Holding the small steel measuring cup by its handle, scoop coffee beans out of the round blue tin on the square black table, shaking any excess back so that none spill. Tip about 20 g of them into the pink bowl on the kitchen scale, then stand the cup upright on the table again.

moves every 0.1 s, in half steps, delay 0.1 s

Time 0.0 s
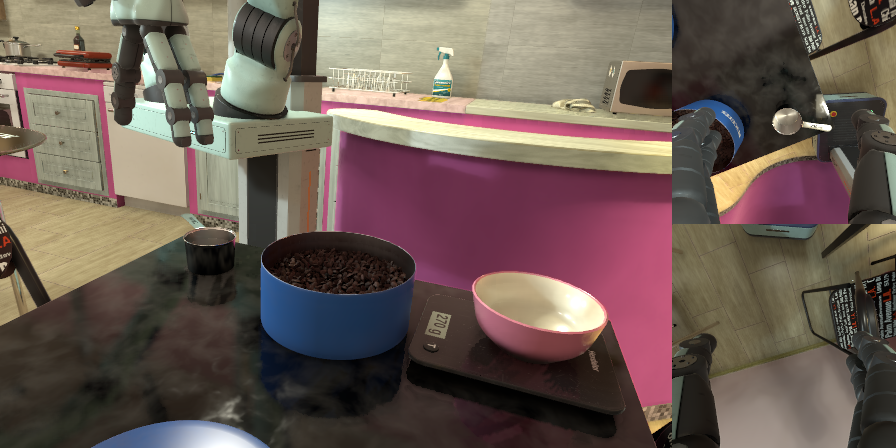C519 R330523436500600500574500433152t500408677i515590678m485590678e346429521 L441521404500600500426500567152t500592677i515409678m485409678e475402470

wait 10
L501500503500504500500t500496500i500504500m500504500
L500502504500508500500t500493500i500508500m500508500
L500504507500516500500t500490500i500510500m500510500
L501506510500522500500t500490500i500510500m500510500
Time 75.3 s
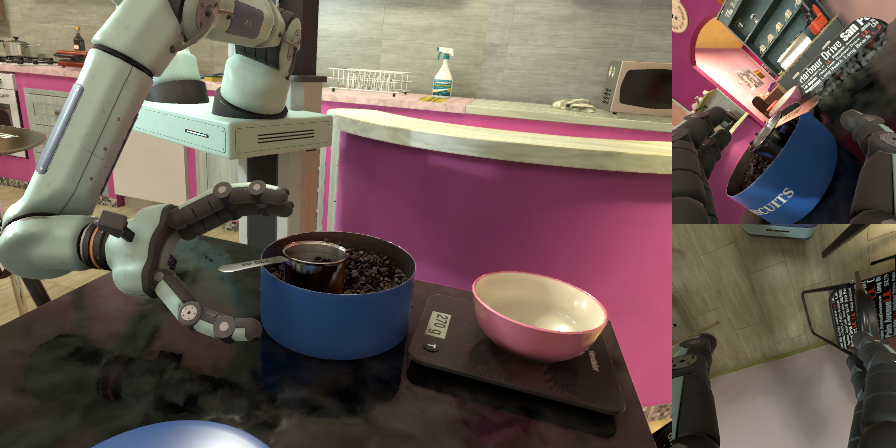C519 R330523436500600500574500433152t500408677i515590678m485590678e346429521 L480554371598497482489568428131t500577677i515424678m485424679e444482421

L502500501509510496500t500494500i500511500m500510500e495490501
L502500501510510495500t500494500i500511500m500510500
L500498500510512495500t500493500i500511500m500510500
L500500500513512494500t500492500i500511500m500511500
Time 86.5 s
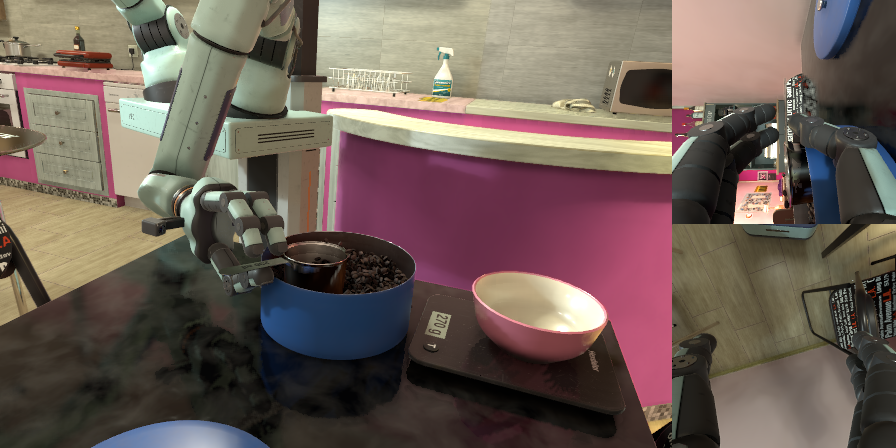C519 R330523436500600500574500433152t500408677i515590678m485590678e346429521 L481553370561504421492600499009t500515677i515482678m485484678e471468421

Lt500494499i500504500m500505500
Li500504500m500505500
Lt500499500i500504501m500501500
Li500504500
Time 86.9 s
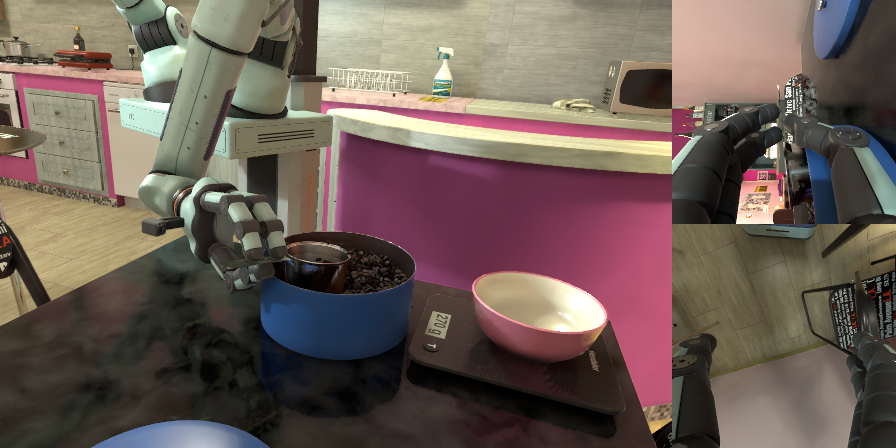C519 R330523436500600500574500433152t500408677i515590678m485590678e346429521 L481553370561504421492600499001t500510677i515486678m485488679e471468421

Lt500497499i500501500m500503499
Lt500485493i500509496m500512495
Lt500474485i500517491m500521490
Lt500470481i500523488m500525487
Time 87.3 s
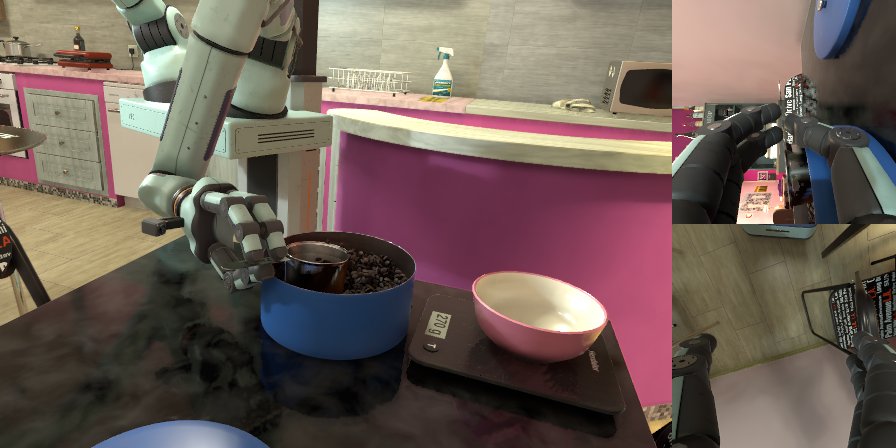C519 R330523436500600500574500433152t500408677i515590678m485590678e346429521 L481553370561504421492600499000t500510677i515488678m485489678e471468421

L499500502t500471482i500522489
hold
Lt500472483
L500500500502500501500
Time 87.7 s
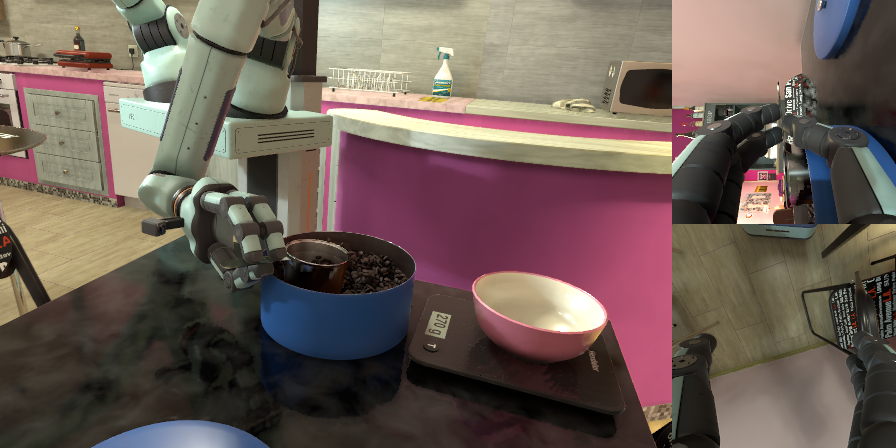C519 R330523436500600500574500433152t500408677i515590678m485590678e346429521 L480553370561504421492600499000t500508676i515489677m485490678e471468421

hold
hold
hold
hold
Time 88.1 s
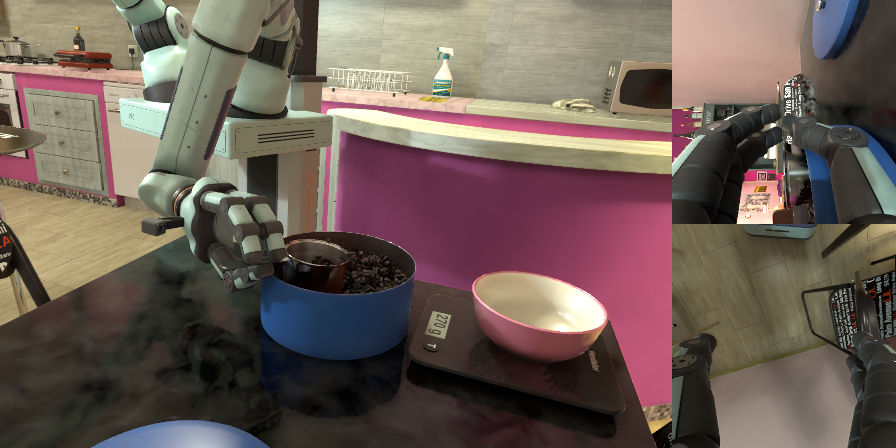C519 R331523436500600500574500433152t500408677i515590678m485590678e346429521 L480553370561504421492600499000t500508676i515489677m485490678e471468422

hold
hold
hold
hold
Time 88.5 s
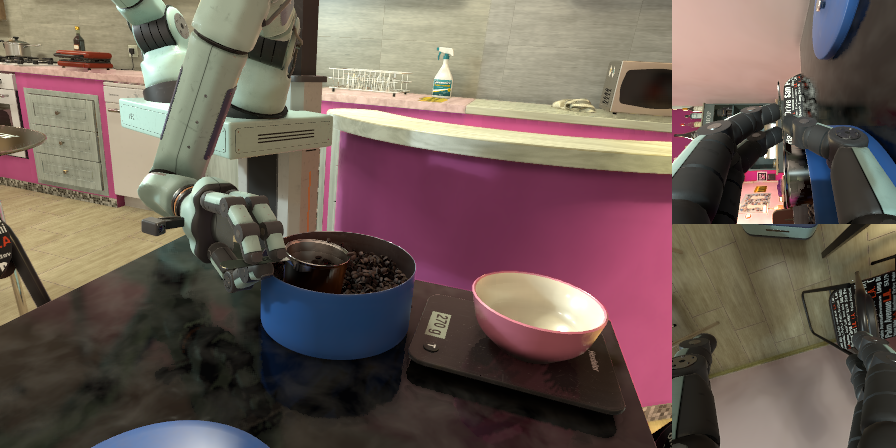C519 R330523436500600500574500433152t500408677i515590678m485590678e346429521 L480553370561504421492600499000t500508676i515489677m485490678e471468422

hold
hold
hold
hold
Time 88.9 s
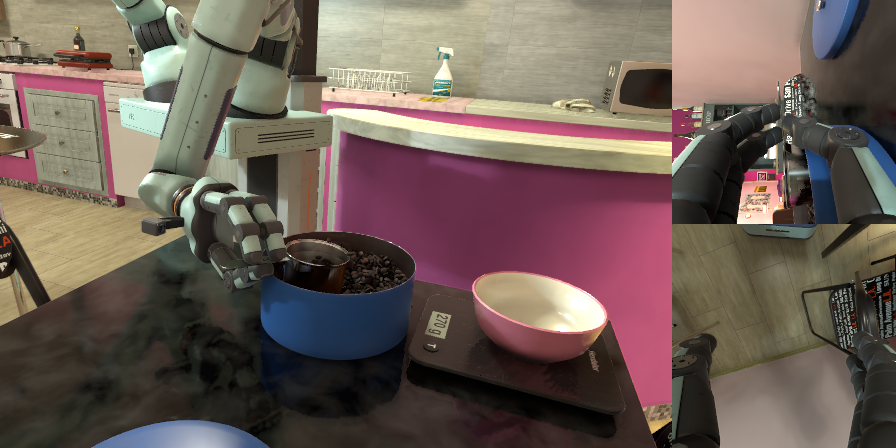C519 R330523436500600500574500433152t500408677i515590678m485590678e346429521 L480553370561504421492600499000t500508676i515489677m485490678e471468422

hold
hold
hold
hold
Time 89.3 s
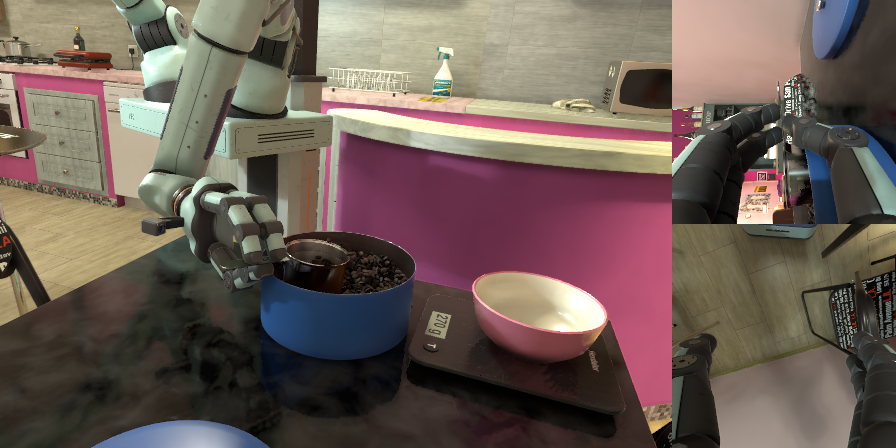C519 R330523436500600500574500433152t500408677i515590678m485590678e346429521 L480553370561504421492600499000t500508676i515489677m485490678e471468422

hold
hold
hold
hold
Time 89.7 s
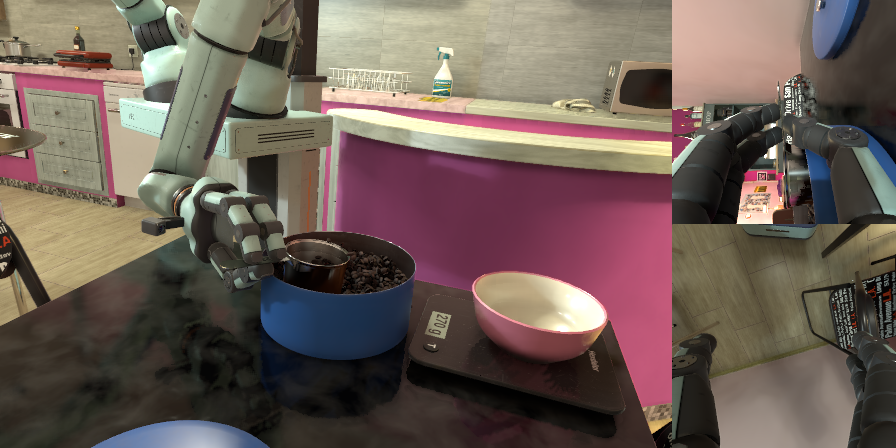C519 R330523436500600500574500433152t500408677i515590678m485590678e346429521 L480553370561504421492600499000t500508676i515489677m485490678e471468422

hold
hold
hold
hold
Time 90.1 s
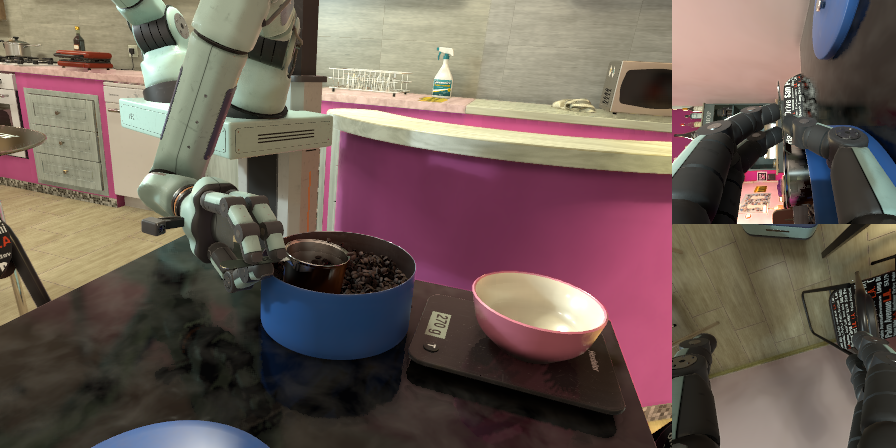C519 R330523436500600500574500433152t500408677i515590678m485590678e346429521 L480553370561504421492600499000t500508676i515489677m485490678e471468422

hold
hold
hold
hold
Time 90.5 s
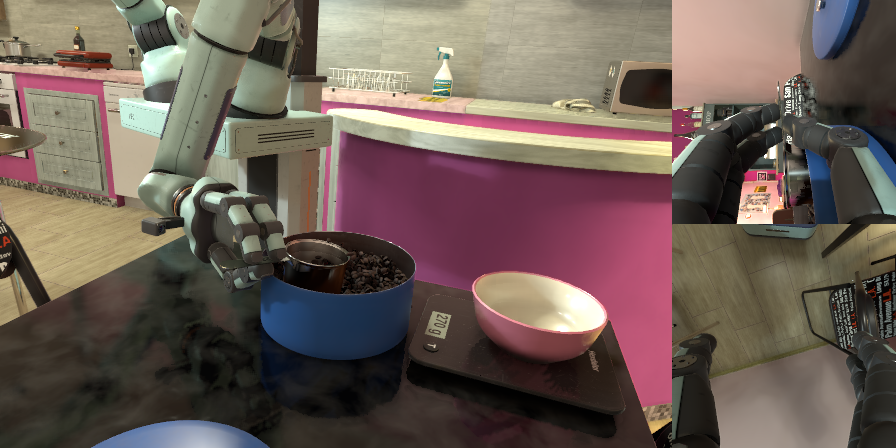C519 R330523436500600500574500433152t500408677i515590678m485590678e346429521 L480553370561504421492600499000t500508676i515489677m485490678e471468422

hold
hold
hold
hold
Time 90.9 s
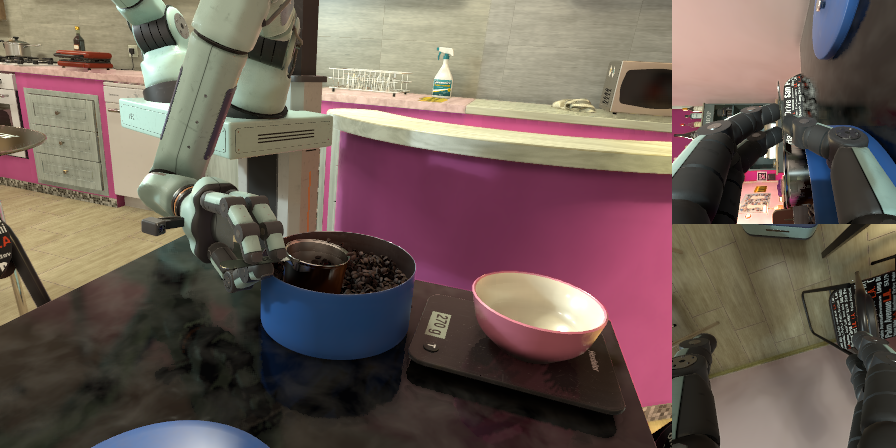C519 R330523436500600500574500433152t500408677i515590678m485590678e346429521 L480553370561504421492600499000t500508676i515489677m485490678e471468422

hold
hold
hold
hold
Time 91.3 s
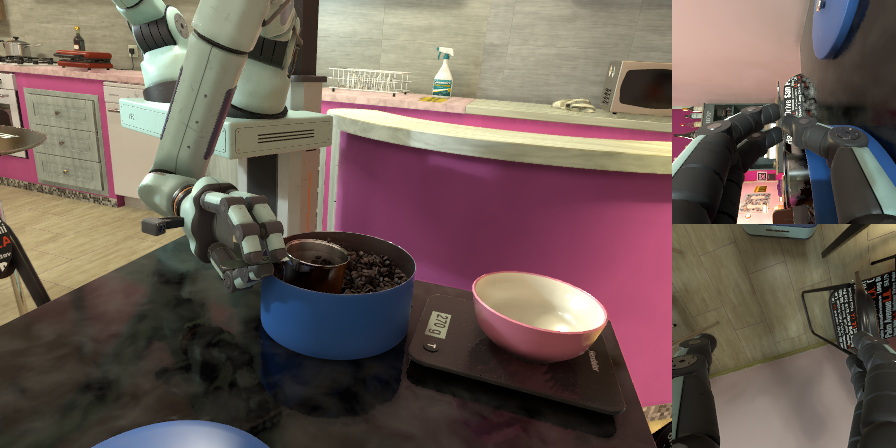C519 R330523436500600500574500433152t500408677i515590678m485590678e346429521 L480553370561504421492600499000t500508676i515489677m485490678e471468422

hold
Li500523488m500524488
hold
hold
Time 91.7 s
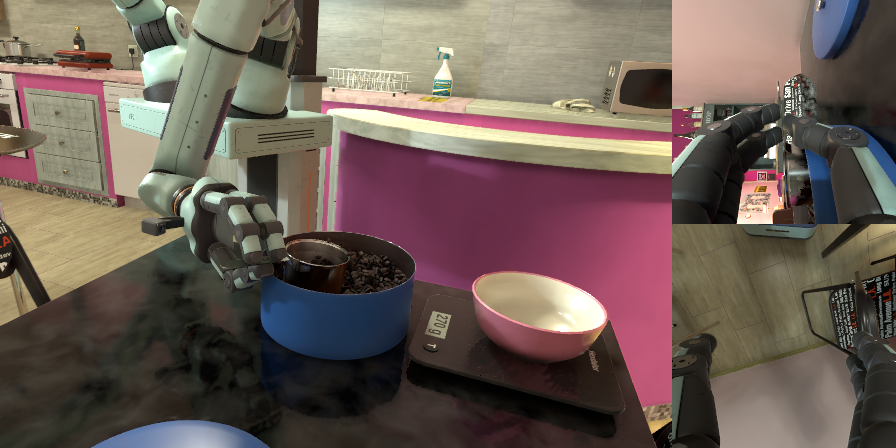C519 R330523436500600500574500433152t500408677i515590678m485590678e346429521 L480553370561504421492600499000t500508676i515489677m485490678e471468422

hold
hold
hold
hold
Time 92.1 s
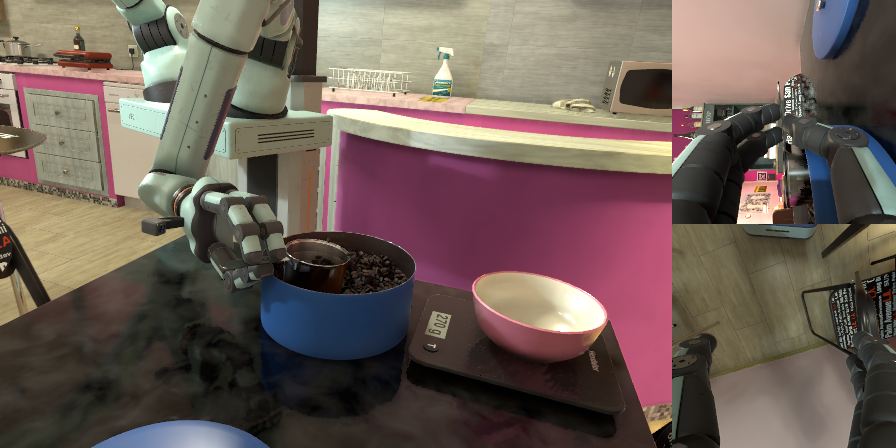C519 R330523436500600500574500433152t500408677i515590678m485590678e346429521 L480553370561504421492600499000t500508676i515489677m485490678e471468422

hold
hold
hold
L500494500497500501500
